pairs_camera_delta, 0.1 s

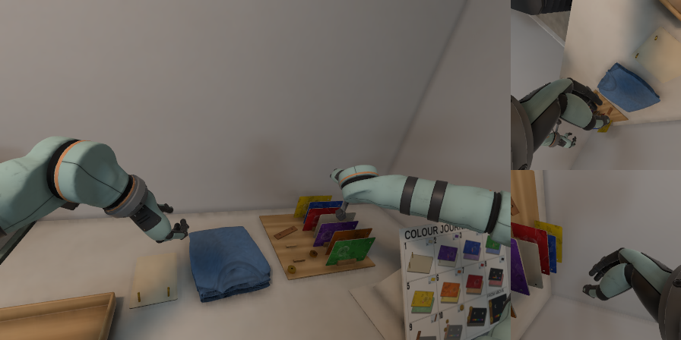R 273 51 664, 59 39 71, -43 -59 68, 18, tips 13 24 104, 18 54 105, 3 55 105. L -162 95 445, 9 5 100, -56 -82 9, 22, tips 13 -22 105, 18 -56 106, 3 -56 105. Base. Head -40 15. Camera 546, 15 -89 -43

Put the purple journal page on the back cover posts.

R: position x=-14 y=+49 z=+28 rotation rx=-6.7 ry=+1.7 rz=+6.4 | L: position x=-5 y=+0 z=+14 rotation rx=-1.9 ry=+0.5 rz=-11.9 grip=-1 thumb thumb_x=+0 thumb_y=+0 thumb_z=+0 index index_x=+0 index_y=+0 index_z=+0 middle middle_x=+0 middle_y=+0 middle_z=+0 | base forward=+0 left=+0 turn_left=+0.0 | head pan=+0.1 tilt=+0.0
